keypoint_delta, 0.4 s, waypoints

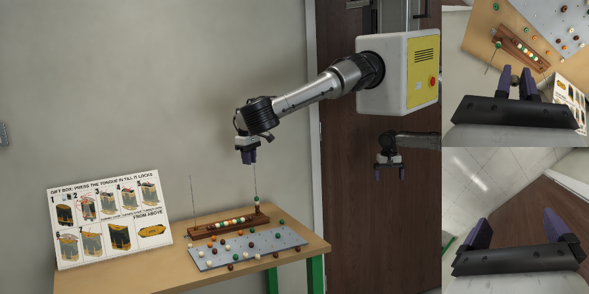R 692 653 1823, 0 100 0, -99 0 14, 94. L 69 460 1611, 0 100 0, -69 0 -72, 19. Base. Camera 1503, -2 24 97, 100 9 0

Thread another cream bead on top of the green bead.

R500500500 L527491552505500503497500499 B500500500
